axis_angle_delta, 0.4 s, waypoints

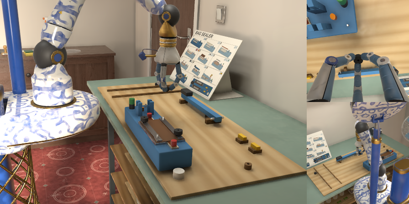R 449 -118 135, 0 0 -100, 62 79 0, 18, tips 0 -16 146, 15 9 146, -15 8 146. Base. Camera 12 -1195 470, 32 89 -32, 94 -33 2

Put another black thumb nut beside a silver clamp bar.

position: -4.9 -11.0 2.0; rotation: 0.00 0.00 1.00 32.4; gripper: 0.3; thumb: 0.0 1.3 -0.6; index: -1.5 -1.1 -0.9; middle: 1.6 -0.8 -0.8
base: 0.0 0.0 0.0
